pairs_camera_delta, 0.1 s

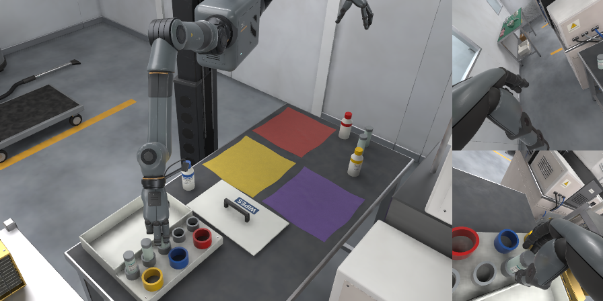R -179 229 1195, -4 77 64, 11 64 -76, 42, tips 16 18 124, 26 76 125, 6 76 124, -13 41 62. L 515 -521 1728, -1 78 63, -91 -26 32, 96, tips 17 13 122, 29 -106 123, 6 -107 125, -18 -107 121. Base. Camera 1039, 0 -78 -63

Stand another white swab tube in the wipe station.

R: rotation rx=-0.1 ry=+0.0 rz=+0.0 grip=+1 thumb thumb_x=+1 thumb_y=-1 thumb_z=+0 index index_x=+0 index_y=+0 index_z=+0 ring ring_x=+0 ring_y=-1 ring_z=+4 | L: position x=+0 y=+0 z=+0
